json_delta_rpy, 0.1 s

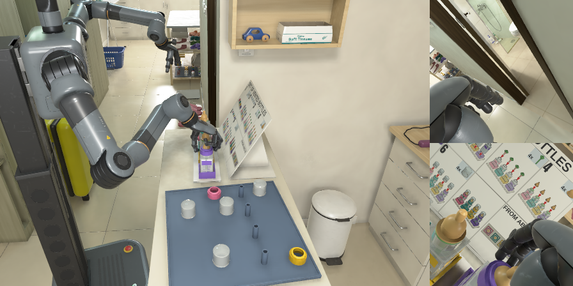R 498 -162 975, -1 -1 -100, 100 -7 -1, 57, tips 17 10 124, 27 83 125, 6 83 125, -13 40 66. L 518 424 1119, 0 0 -100, -64 -77 0, 96, tips 17 13 122, 29 -106 123, 6 -107 125, -18 -107 121. Camera 168 -1184 1627, 29 81 -51, 94 -34 0

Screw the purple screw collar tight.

{"right": {"position": {"x": -0.6, "y": 0.4, "z": -0.3}, "rotation": {"roll": 0.2, "pitch": -0.1, "yaw": 11.0}}, "left": {"position": {"x": -0.1, "y": 0.1, "z": 0.0}}}
